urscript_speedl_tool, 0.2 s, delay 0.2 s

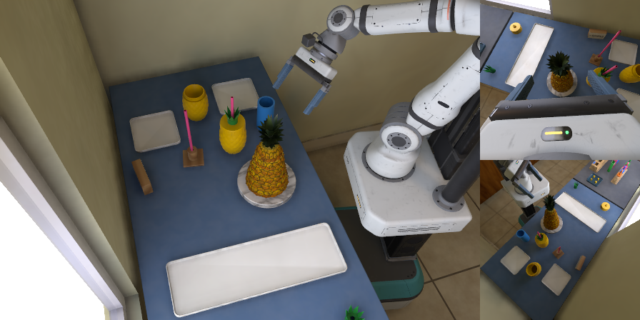R 140 809 799, -54 73 -42, -63 -1 78, 110. Camera 1162, 0 81 59, 100 0 0

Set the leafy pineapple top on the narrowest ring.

halt
